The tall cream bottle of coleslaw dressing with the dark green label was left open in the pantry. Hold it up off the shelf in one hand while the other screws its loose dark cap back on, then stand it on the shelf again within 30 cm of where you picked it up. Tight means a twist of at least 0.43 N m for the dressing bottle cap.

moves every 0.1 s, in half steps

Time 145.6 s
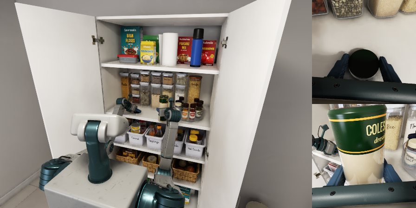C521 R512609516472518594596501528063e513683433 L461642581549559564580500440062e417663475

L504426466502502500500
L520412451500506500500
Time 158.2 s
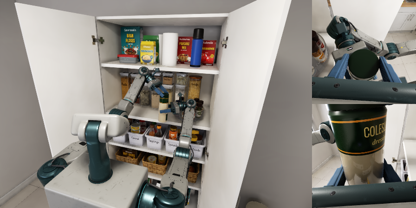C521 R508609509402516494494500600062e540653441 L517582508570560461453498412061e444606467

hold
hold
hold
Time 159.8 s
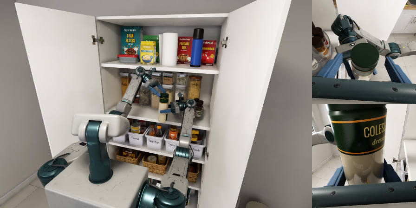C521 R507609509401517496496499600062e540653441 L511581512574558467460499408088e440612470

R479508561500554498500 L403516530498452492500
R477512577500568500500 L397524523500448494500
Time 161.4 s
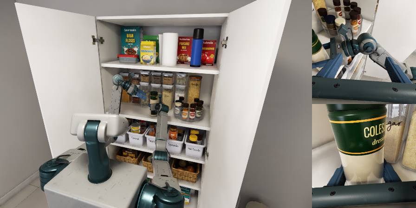C521 R495622569464519591593500536062e508662443 L483589519585553507508500400088e426641477

hold
hold
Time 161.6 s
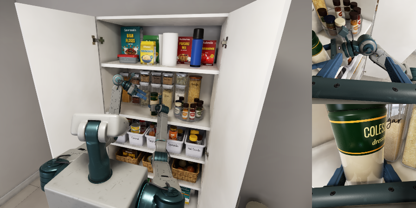C521 R495624569464519592593500536062e508663442 L484589519585553507508500400088e426641477

hold
hold
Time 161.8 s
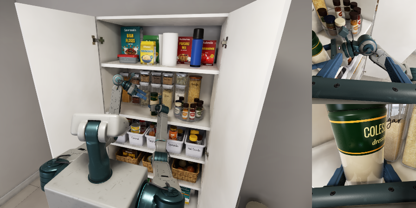C521 R495624569464519592593500536062e508663442 L484589519585553507508500400088e426641477

hold
hold
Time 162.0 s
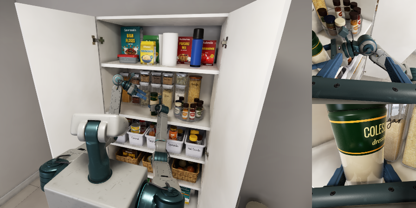C521 R495624569464519592593499536062e508663442 L484589519585553507508500400088e426641477

L504498494
hold
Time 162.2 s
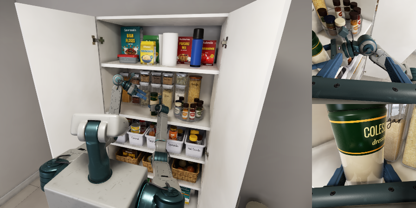C521 R495624569464519592593500536062e508663442 L484589519585553507508500400088e426641477

hold
hold
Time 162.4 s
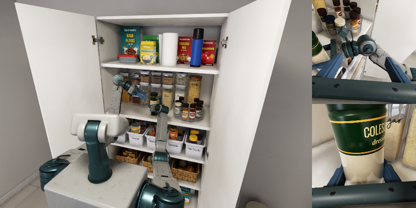C521 R495624569464519592593500536062e508663442 L484589519585553507508500400088e426641477

R500498496500500500540 L500496496
R500498496500500500540
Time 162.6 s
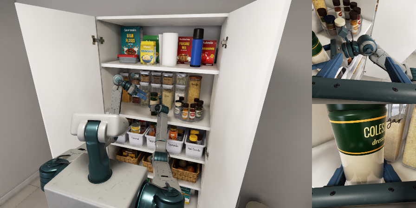C521 R495624569464519592593500536062e508663442 L484589519585553507508500400088e426641477

R500498496500500500540
R500498496500500500537
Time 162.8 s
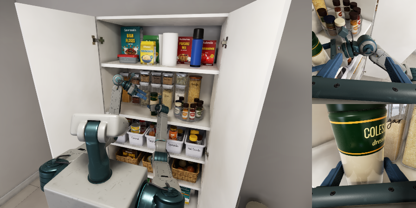C521 R495623569464519592593499536089e508663442 L484589519585553507508500400088e426641477

hold
hold
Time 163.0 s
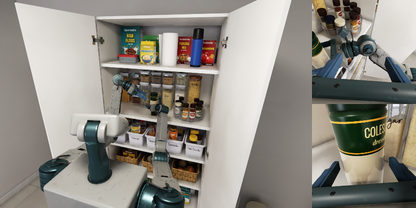C521 R495624569464519592593499536102e508663442 L484589519585553507508500400088e426641477

R502498494
R507496480498500498500
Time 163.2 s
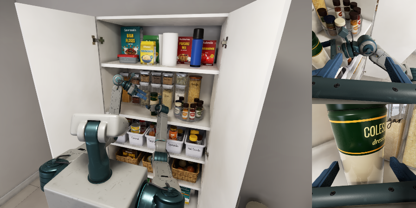C521 R495624569464519592593499536105e508663442 L484589519585553507508500400088e426641477

R514496461496500498500
R523496437492500496500
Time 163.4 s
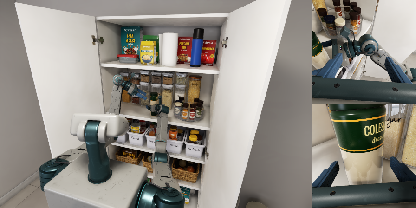C521 R496624567465520591593499536105e508664442 L484589519585553507508500400088e426641477

R532494416488500497500
R538494402482500495500
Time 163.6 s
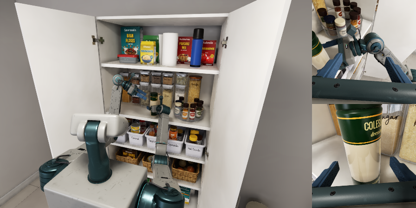C521 R498624560465523591593499536105e509668441 L484589519585553507508500400088e426641477

R541492394478498493500
R539492392473496489500
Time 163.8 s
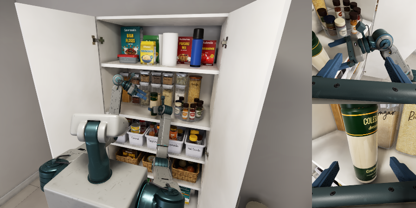C521 R501623551465529589593500536105e510671439 L484589519585553507508500400088e426641477

R537492396471496487500
R530492415473496489500
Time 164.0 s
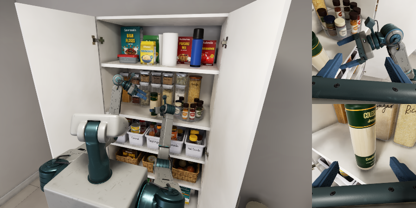C521 R505623542465538586593499538105e512672439 L484589519585553507508500400088e426641477

R525492435480496493500
R514496461
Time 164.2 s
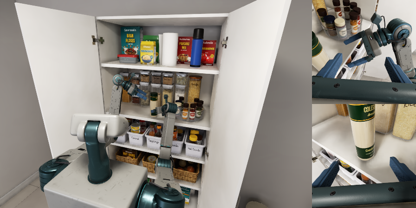C521 R507622536466544583592500539105e514671439 L484589519585553507508500400088e426641477

R507498480494498498500
R502498492
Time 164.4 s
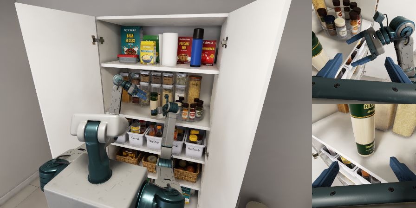C521 R508622534465546582592500539105e515671439 L484589519585553507508500400088e426641477

hold
hold
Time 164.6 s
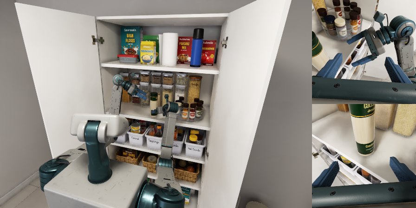C521 R508622534465547581592500539105e515671439 L484589519585553507508500400088e426641477

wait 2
R502496498
R504496498
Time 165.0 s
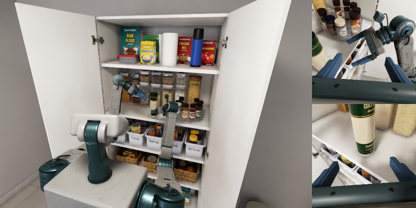C521 R508622534465547581592500539105e515671439 L484589519585553507508500400088e426641477

hold
hold
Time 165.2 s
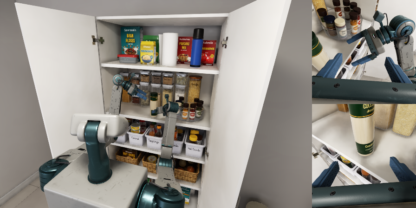C521 R508622534465547581592500539105e515671440 L484589519585553507508500400088e426641477

hold
hold
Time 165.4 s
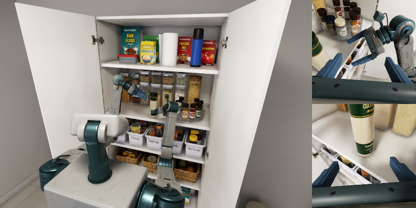C521 R508622534465547581592500539105e515671440 L484589519585553507508500400088e426641477

hold
hold
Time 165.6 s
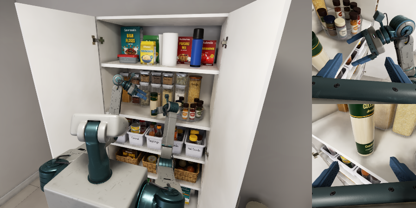C521 R508622534465547581592500539105e515671440 L484589519585553507508500400088e426641477

hold
hold
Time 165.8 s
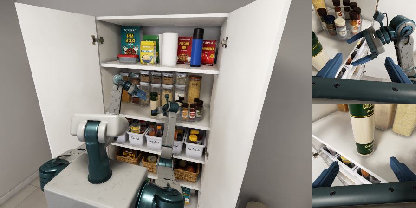C521 R508622534465547581592500539105e515671440 L484589519585553507508500400088e426641477

done
